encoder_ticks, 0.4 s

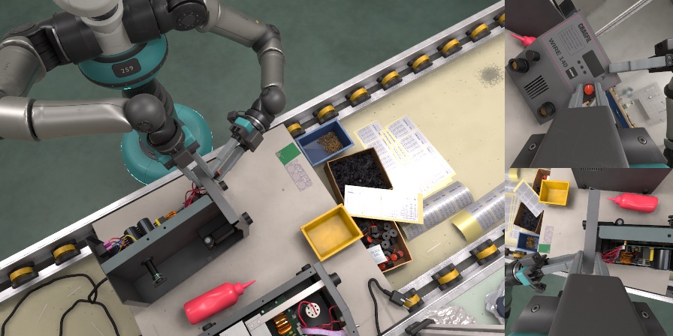R joints 123 15 -101 95 -75 66 -113, 432 85 305, 33 26 -91, 25 -95 -18, 21. L joints 0 46 3 123 107 -42 14, 412 118 248, 54 -84 -5, -36 -29 89, 21. Torso joints 140. Camera 748 79 1179, -32 12 -94, 36 93 0
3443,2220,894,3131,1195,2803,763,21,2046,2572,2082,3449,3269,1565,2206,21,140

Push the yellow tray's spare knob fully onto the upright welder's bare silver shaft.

3445,2218,893,3130,1194,2806,761,0,2040,2572,2092,3447,3280,1556,2199,0,140
